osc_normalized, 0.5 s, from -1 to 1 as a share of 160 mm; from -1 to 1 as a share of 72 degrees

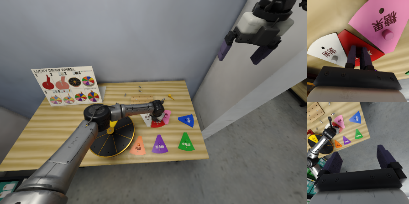R 582 -201 546, 0 0 -100, 0 -100 0, 94. L 554 48 19, 0 0 -100, -39 -92 0, 15. Base. Head 11 56. Camera 230 13 738, 55 10 -83, 18 -98 0

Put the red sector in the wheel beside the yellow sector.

[0.000, 0.000, 0.000, 0.000, 0.000, 0.000, -1.00, -0.021, 0.064, 0.143, 0.000, 0.000, 0.094, 0.79, 0.000, 0.000, 0.000, 0.000, 0.000]
